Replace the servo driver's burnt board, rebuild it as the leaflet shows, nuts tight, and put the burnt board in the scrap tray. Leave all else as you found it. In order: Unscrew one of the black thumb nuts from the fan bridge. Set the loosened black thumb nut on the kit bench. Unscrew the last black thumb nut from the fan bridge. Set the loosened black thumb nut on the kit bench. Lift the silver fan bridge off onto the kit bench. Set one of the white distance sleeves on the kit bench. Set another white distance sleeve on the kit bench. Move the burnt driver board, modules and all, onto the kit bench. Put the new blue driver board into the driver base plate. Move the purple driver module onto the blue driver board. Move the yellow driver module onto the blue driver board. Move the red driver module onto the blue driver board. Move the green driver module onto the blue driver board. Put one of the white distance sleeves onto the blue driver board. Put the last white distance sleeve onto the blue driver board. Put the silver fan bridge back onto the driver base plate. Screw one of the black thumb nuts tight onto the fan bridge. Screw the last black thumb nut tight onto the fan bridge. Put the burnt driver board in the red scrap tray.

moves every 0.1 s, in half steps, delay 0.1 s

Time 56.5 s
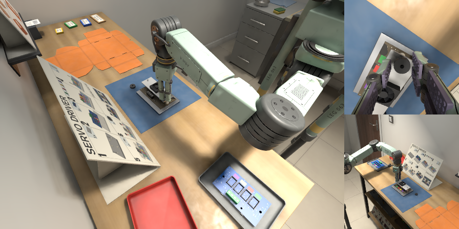C551 R497621374499600499455499410033e552575303

R500500500500524500500
hold
hold
hold
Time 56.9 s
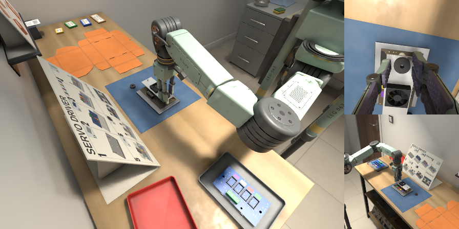C551 R497621374499600500432499427033e551577303

hold
R500502500
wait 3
R500500500500498500487
R500500500500488500500
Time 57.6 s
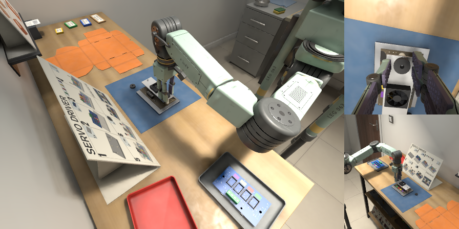C551 R497621374499600500432499426033e551577303

R500500500500452500500
R498500500500416500500
R498500500500396500500
R500500500500394500500
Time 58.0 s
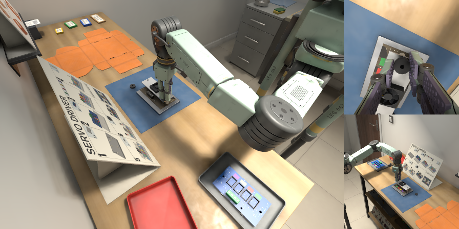C551 R497622374499600499462499408024e552575303

R500500500500390500496
R500500500500390500500
R500500500500392502500
R500500500500392502500
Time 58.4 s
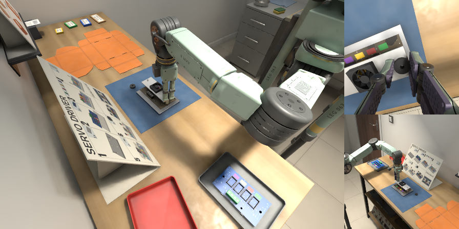C551 R497621374500600499550500414024e553568304

R500500500502392500500
R500500500502392500500
R500500500500390502500e504490500
R500500500500392502500
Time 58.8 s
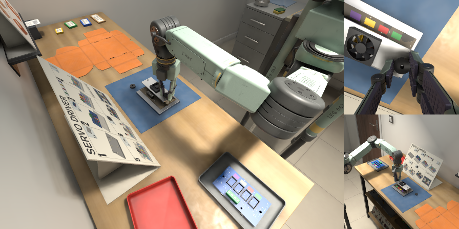C551 R497621374500600499598500478024e555563304

R502500500502390502500e500504498
R502500500502392502500e498512496
R502500500502390500500
R502500500500390500500e500500500
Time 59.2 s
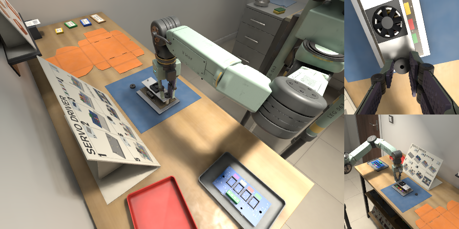C551 R497621373499600499588501548024e555564304

R502500500500392500500e498504500
R502500500502392500500e502496500
R502500502502392500500e500504498
R500500502500390500500
